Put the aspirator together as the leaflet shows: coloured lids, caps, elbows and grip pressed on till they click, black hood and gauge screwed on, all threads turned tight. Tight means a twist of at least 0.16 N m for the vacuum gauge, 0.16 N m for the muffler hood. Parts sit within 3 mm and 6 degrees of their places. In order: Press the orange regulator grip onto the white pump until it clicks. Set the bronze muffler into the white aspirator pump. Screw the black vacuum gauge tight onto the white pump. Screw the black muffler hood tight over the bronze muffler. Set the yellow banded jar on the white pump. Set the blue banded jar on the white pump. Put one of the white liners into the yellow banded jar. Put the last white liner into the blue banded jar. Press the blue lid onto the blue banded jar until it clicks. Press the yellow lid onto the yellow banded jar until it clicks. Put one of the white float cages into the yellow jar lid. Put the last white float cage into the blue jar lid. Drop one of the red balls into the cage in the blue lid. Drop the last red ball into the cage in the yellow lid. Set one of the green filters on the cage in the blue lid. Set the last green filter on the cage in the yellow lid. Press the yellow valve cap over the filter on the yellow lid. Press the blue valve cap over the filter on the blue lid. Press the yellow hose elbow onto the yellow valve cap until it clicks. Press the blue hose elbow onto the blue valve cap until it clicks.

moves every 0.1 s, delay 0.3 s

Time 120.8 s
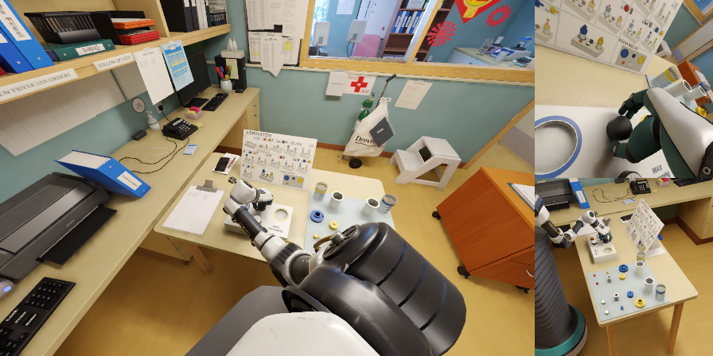C545 R493677381500600500567500574046t514516624i524577625m506578625r490540562l478540556e515630294 E457545

R500498499500445501500r500500502
R499498499500445501500l501500501
R499498499500447501500
R500499499500449501500l500499501
R500499499500451501500l500499501
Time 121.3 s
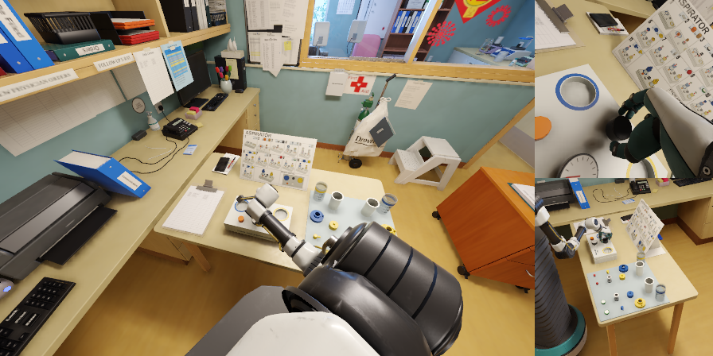C545 R493677381501600500478501597046t515516624i524577625m506578625r490540566l478540558e538632288 E457545

R500499499499453501500
R499498500499454501500
R500498500499453501500
R500498500499452501500
R500498500499450500500
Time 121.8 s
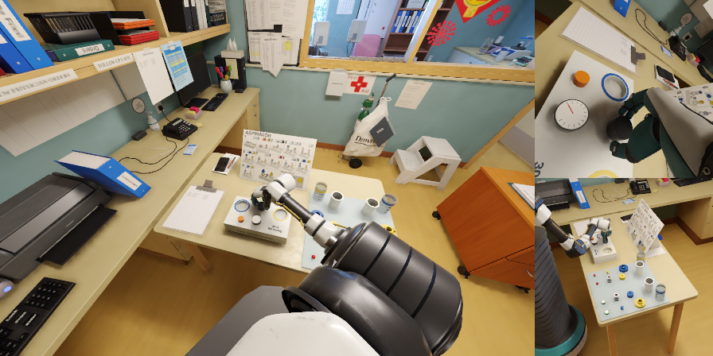C545 R493678380501600501411501546046t515516624i524577625m506578625r490540566l479539560e554623300 E457545

R499497500499450500500
R499497499499452500500
R499498498498455500500
R499497497498464500500
R499496496498479500500
